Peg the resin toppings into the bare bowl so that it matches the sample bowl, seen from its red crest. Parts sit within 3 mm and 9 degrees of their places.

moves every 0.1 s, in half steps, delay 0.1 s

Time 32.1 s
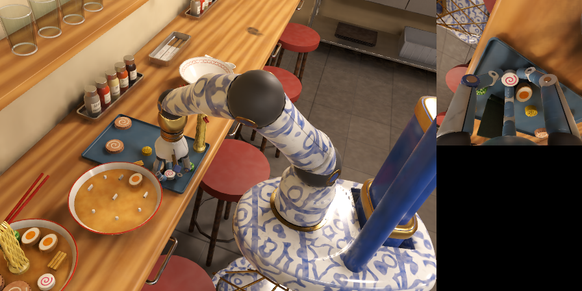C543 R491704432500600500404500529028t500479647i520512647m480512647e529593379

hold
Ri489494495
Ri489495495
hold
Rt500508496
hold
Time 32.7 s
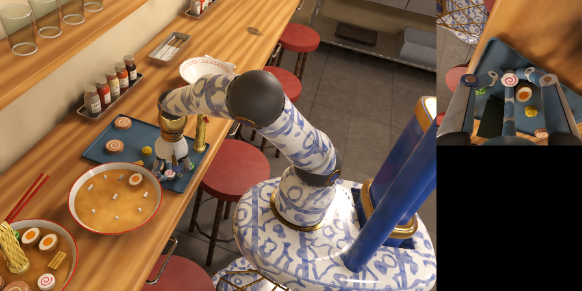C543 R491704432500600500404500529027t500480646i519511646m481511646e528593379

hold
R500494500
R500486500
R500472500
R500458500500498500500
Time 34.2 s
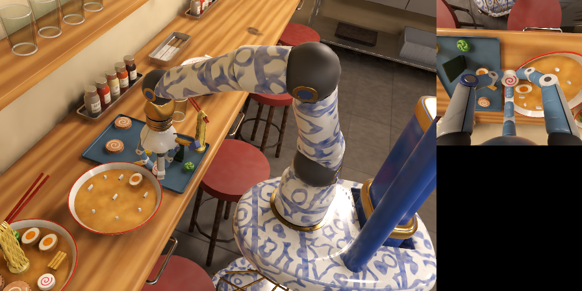C543 R484680413500600500431500428027t500480646i519511646m481511646e549580382

R481500444500410500500
R482500446500410500500t500507497i489496495
R482500446497410499500e494502501
R482500446497410499500e494504496
R481500449500414500500e492502497
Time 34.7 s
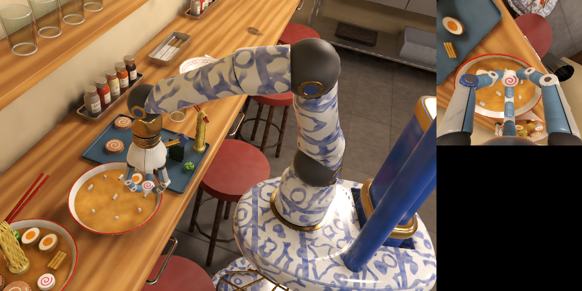C543 R479680399501600499508499400027t500480646i519511646m481511646e549579384

R484500454499422503500e493502499
R489500465498442501500
R494502479498464501500
R497508490500484500500
R499512498
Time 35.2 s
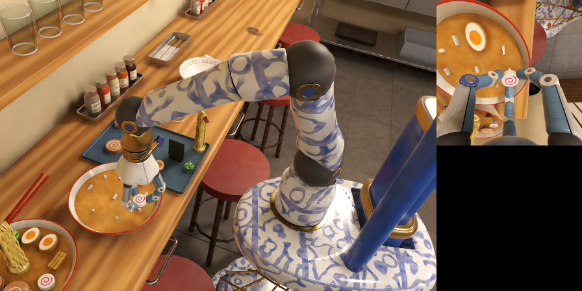C543 R476680389501600499559499419027t500480646i519511646m481511646e547580383

R500512500
R501508502
hold
R500500500
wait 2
R498510501498498501500
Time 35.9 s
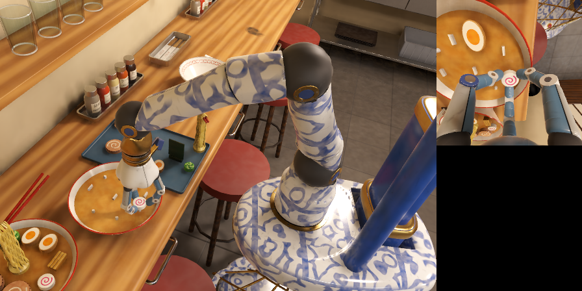C543 R476683389501600499559499419027t500480646i519511646m481511646e546581383

R499518503496498502500
R499516503
R500512500
R500510500
R500510500
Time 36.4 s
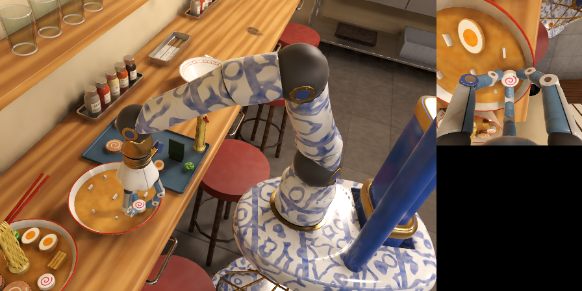C543 R475686389500600498559498420027t500480646i519511646m481511646e544581383

hold
R500502500
hold
hold
R500502500t500505498i492496497m509495496
R500506500t500502499i497499499m503498499
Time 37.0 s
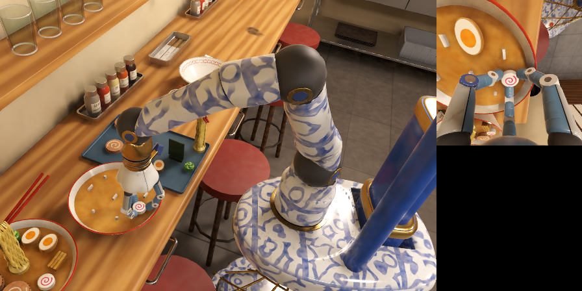C543 R475687389500600498559498420027t500480646i519511646m481511646e544582382

Rt500499500i501500500m499500500
Rt500499500i501501500m499501500
R500498500t500498500i502501500m499501500
Rt500498500i502502500m498501500
R500492500t500498500i502501500m498501500
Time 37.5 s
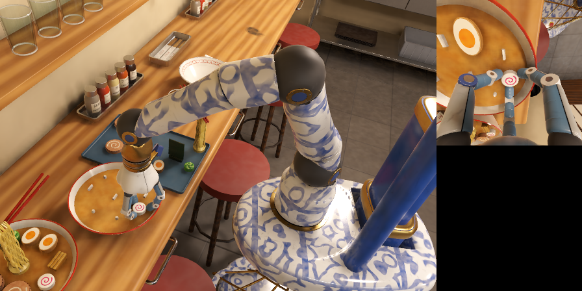C543 R475688389500600498559498420031t500478646i521512646m479512647e543582382

R499486503t500498500
R497472517t500497500
R490460538500502500500
R478452573501506502500
R467450605501512502500e483502524
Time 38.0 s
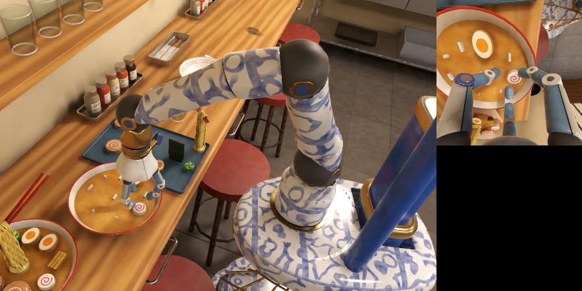C543 R474681395499600498559498419036t500474646i523513646m477513647e545580385

R462464626503514501500
R458480632504512503500
R458492635504512503500
R460500636502514504500e436534538
R459508634502514504500e433540544
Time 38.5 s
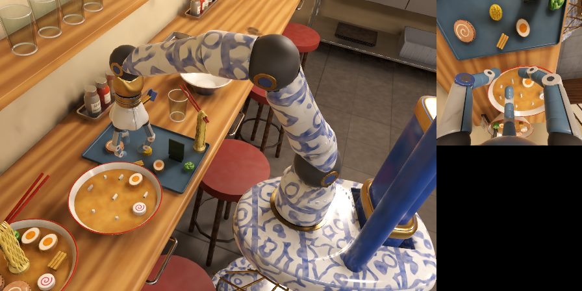C543 R464674429498600499548500413036t500474646i523513646m477513647e535584394

R457516635503514505500e434546555
R458536637503512505500e432556565
R459560634503512505500e432570574
R458576628503512505500e436578578
R464582616503512505500e447580578
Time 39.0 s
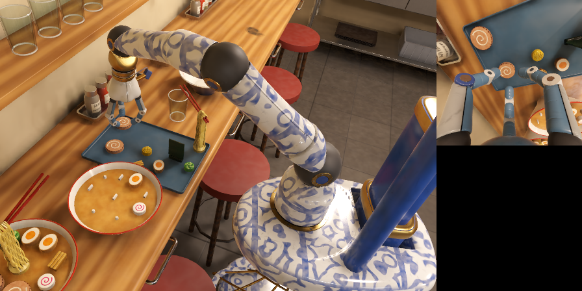C543 R453684465495600501537502407036t500474646i523513646m477513647e516599410

R474570587503510505500
R484550553503506505500
R491528522
R496516504
hold
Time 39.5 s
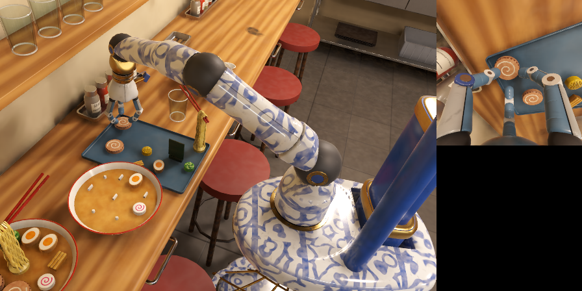C543 R448697482493600502532504405036t500474646i523513646m477513647e507614425

R499502498500500500500
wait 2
R500500500
hold
Rt500497500i503502500m497502500
R499500503t500491500i508504500m492505500
R498502505499500498500t500488500i511506500m489506500
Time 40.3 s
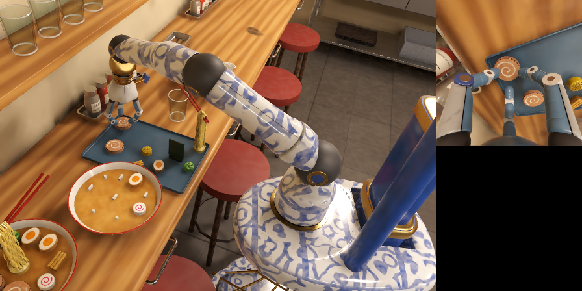C543 R448698482493600502532504405039t500472646i524514646m476514647e507614425

R497502508
R496504506502500499500m495503500
R499510503502500499500
R500518500498500496500
R500520500497500495500
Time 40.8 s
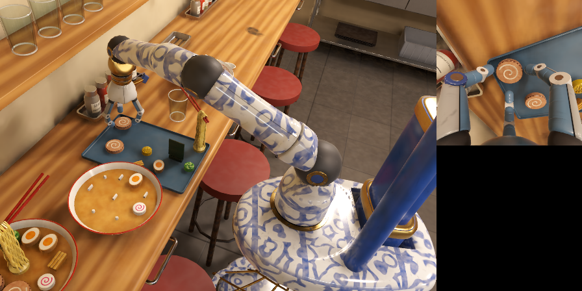C543 R447700483495600502532504405061t500461646i534519646m466519647e506616426

R498516501497500495500
R499508498497500495500
R500506496
R499508494499500498500
R499510494
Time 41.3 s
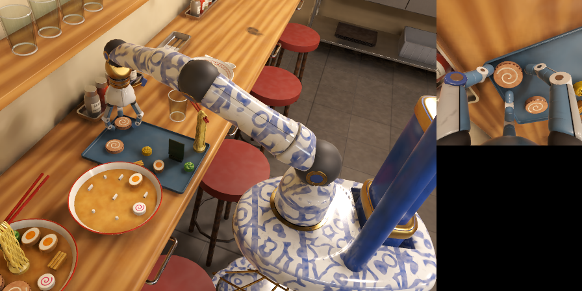C543 R447703483499600500532500405062t500461646i534520646m466519647e505621428

R500508496499500498500
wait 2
Ri499501501
Rt500502500i498500500m502500500
Rt500504500i496499500m504498500
hold
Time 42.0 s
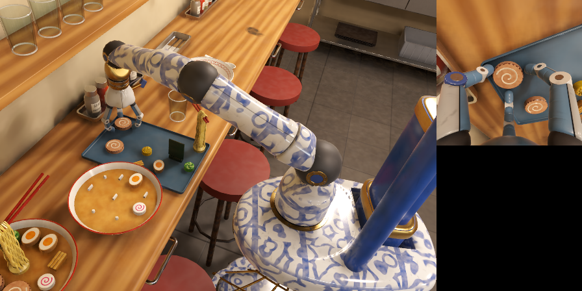C543 R447704482500600499532500405061t500461646i534519646m467518646e504621428

Rt500504500m504498500
Rt500504500i496498500m504498500
Rt500504500m504498500
Rt500499500m504498500
Ri501501500m504498500
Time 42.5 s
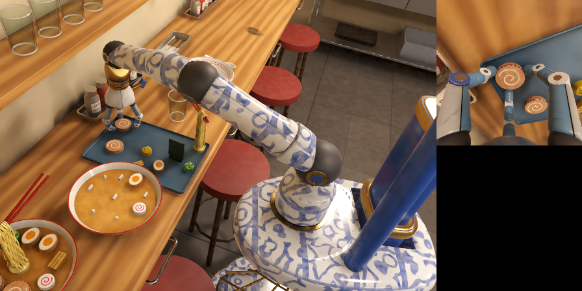C543 R447704482500600499532499405052t500467646i531518646m470516646e504621428

Rm504498500
Rm504498500
hold
Ri501501501m504498501
hold
Rt500503500i497499500m503498499
Rt500506499i492496498m507496497
Rt500509498i488494497m511494496
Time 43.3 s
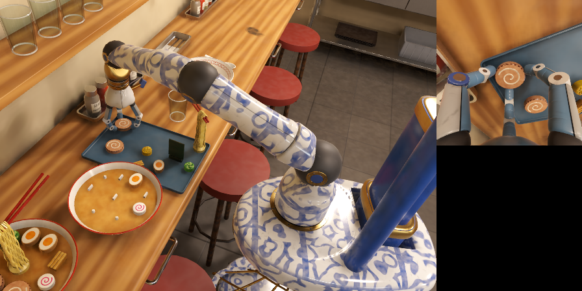C543 R447704482500600499532499405051t500465646i532518646m475514647e504621428

Rm510495496
Ri490494498
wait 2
R500498500502500504500
R501490497503502505500
R501474484504508507500
